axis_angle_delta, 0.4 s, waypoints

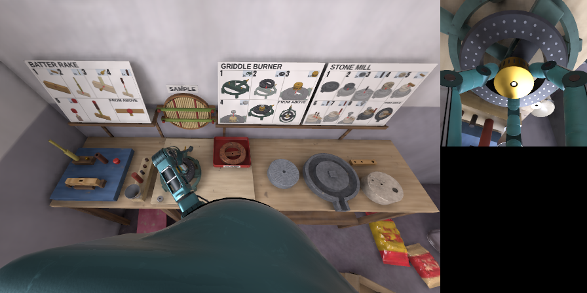R 408 328 929, 0 0 -100, -97 -25 0, 46, tips 0 -31 152, 27 16 152, -27 15 152. Base. Camera 98 19 1715, 53 14 -84, 26 -97 0

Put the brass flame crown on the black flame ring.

position: 0.1 -0.1 -1.2; rotation: 0.68 -0.73 0.06 0.1; gripper: 3.1; thumb: 0.0 1.5 -0.6; index: -2.2 -1.2 -1.0; middle: 2.0 -1.0 -0.9
base: 0.0 0.0 0.0
